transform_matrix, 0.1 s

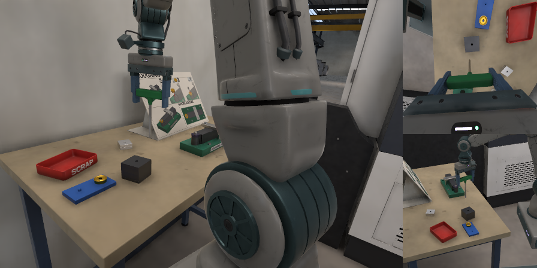R 502 -83 219, 1 0 -100, 88 48 1, 83. Base. Camera -47 198 338, 71 -62 -32, -63 -77 8
matrix: -0.481 0.877 0.008 0.502 0.877 0.481 0.003 -0.083 -0.001 0.009 -1.000 0.219; gripper: 0.083
base: 0.000 0.000 0.000

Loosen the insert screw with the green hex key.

matrix: -0.481 0.877 0.009 0.502 0.877 0.481 0.001 -0.084 -0.003 0.008 -1.000 0.218; gripper: 0.074
